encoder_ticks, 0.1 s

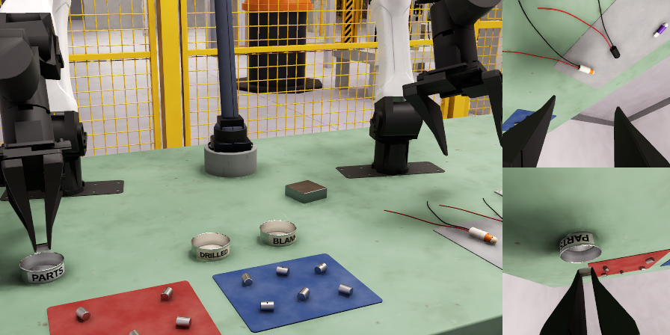R joints -1 -15 142 12 82 -10, 369 -290 46, 64 13 -75, -20 98 0, 13. L joints 6 -23 126 47 88 -40, 324 296 124, 50 -8 -86, 65 70 31, 75. Camera 1028 -166 337, -93 19 -31, 20 98 0
2035,1879,3665,2188,2980,1937,13,2116,1783,3481,2581,3052,1588,75

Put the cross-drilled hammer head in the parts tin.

2035,1878,3666,2182,2978,1935,3,2116,1783,3481,2581,3052,1588,75
